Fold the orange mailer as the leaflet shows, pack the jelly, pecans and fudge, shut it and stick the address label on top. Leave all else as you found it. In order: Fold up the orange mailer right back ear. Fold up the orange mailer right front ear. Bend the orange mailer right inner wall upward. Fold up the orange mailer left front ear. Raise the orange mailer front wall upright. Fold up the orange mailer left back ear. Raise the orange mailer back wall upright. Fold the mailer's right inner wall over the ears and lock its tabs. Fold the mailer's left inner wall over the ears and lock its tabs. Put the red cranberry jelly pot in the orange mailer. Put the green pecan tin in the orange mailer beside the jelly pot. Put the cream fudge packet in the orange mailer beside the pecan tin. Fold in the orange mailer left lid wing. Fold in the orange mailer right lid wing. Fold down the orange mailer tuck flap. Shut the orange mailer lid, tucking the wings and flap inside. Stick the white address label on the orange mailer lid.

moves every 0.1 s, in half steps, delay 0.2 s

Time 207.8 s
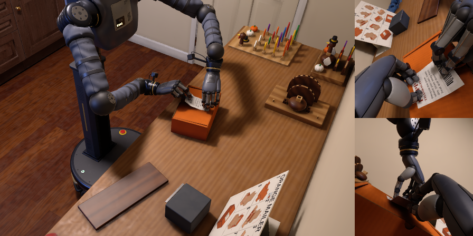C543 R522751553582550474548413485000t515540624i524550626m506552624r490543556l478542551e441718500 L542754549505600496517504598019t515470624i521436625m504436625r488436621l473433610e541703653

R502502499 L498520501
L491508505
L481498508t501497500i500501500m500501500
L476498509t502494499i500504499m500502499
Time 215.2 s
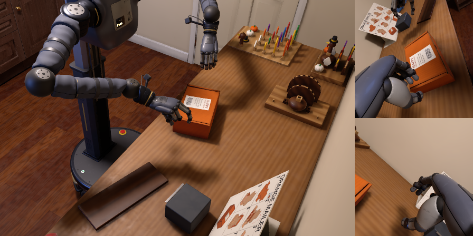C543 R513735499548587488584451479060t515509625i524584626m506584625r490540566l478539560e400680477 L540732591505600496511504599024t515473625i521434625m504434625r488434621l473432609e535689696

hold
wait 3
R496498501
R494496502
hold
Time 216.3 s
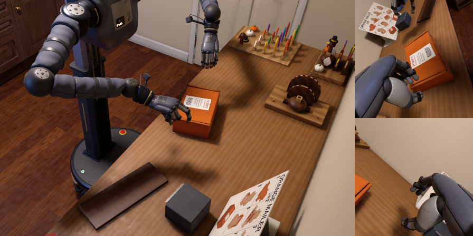C543 R512734499548587488584451479060t515509625i524584626m506584625r490540566l478539560e399679477 L541732593505600496511504599024t515473625i521434625m504434625r488434621l473432609e534688697

L511520426e529518429
L512524409
L511526402
L510530403
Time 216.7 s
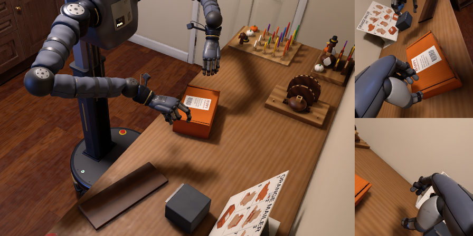C543 R512734499548587487584451479060t515509625i524584626m506584625r490540566l478539560e399680477 L542736580504600496511503599024t515473625i521434625m504434625r488434621l473432609e538692687

L504538408499502498500
L497544416
L493542438
L491536461
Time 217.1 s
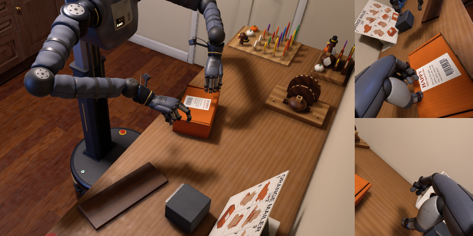C543 R512734499548587487584451479060t515509625i524584626m506584625r490540566l478539560e399680477 L544743559504600496512503599024t515473625i521434625m504434625r488434621l473432609e542697666

L495534481
L499534496
L500532503
L500528503
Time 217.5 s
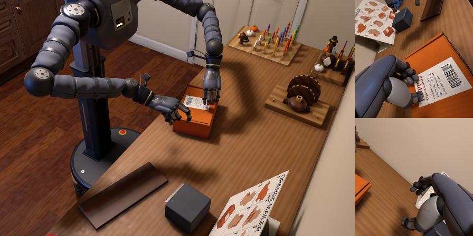C543 R512734499548587488584451479060t515509625i524584626m506584625r490540566l478539560e399680477 L543751551505600496512503599024t515473625i521434625m504434625r488434621l473432609e541702656

L500526503
L501530502t500499500
L503532500t501499500
hold
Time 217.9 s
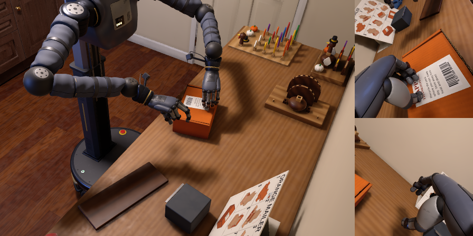C543 R512734500548587487584450479060t515509625i524584626m506584625r490540566l478539560e399679477 L542754551506600495512504599024t514473624i521434625m504434625r488434621l473432609e540704656

hold
L503508503t501508500i500491500m500491500r500491500l500491500
L503484503t502519500i500483500m500484500r500484500l500483500
L505456512t502524500i500483500m500484500r500487500l500486500e510476518
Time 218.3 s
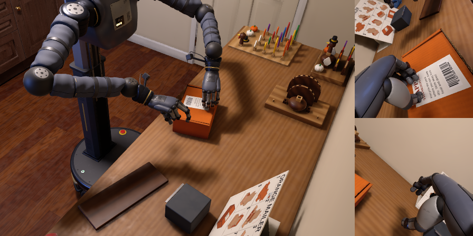C543 R512734500548587487584450479060t515509625i524584626m506584625r490540566l478539560e399680477 L542754552506600496512503599024t514473624i521434625m504434625r488433621l473431610e540704656

L505436527t500513500m500489500r500489500e514464530
L503436550t499503500l500496499
R497498503 L505442569t499498500
L508460582t500498500
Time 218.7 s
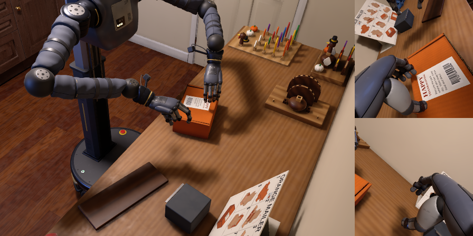C543 R512734499548587488584451479060t515509625i524584626m506584625r490540566l478539560e399680477 L543744555505600496512503599062t516493624i521416625m504416626r488417622l473416610e542700659

L509476589
L508482593t500499500
L506480591
L505484577
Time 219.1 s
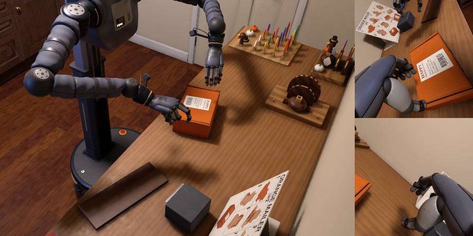C543 R512734499548587488584451479060t515509625i524584626m506584625r490540566l478539560e399680477 L545736574505600495512504599061t515491624i521416625m504415626r488415622l473413609e541694676

L504488557
L504494539
L502496524
L502498512
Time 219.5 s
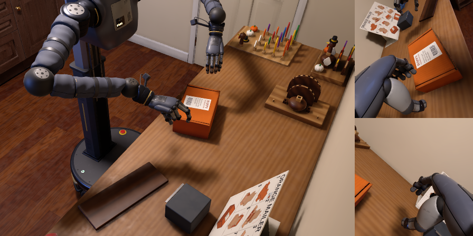C543 R512734499548587488584451479060t515509625i524584626m506584625r490540566l478539560e399680477 L546733590505600495512504599060t515491624i521416625m504415626r488415622l473413609e537690692

hold
hold
hold
L500500500
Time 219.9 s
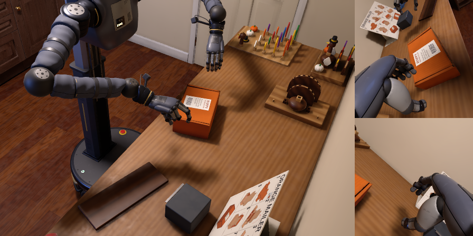C543 R512734499548587488584451479060t515509625i524584626m506584625r490540566l478539560e399680477 L546732592505600496512504599060t515491624i521416625m504415626r488415622l473413609e535689696

hold
hold
hold
hold
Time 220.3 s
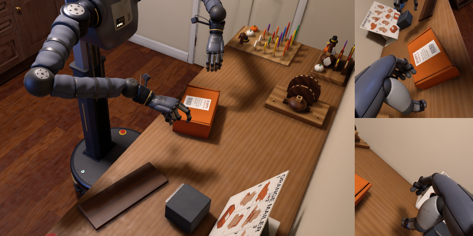C543 R512734499548587488584451479060t515509625i524584626m506584625r490540566l478539560e399680477 L546732592505600496512504599060t515491624i521416625m504415626r488415622l473413609e535689696

hold
hold
hold
hold
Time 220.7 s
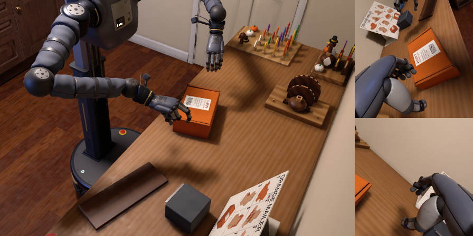C543 R512734499548587488584451479060t515509625i524584626m506584625r490540566l478539560e399680477 L546732592505600496512504599060t515491624i521416625m504415626r488415622l473413609e535689696

done
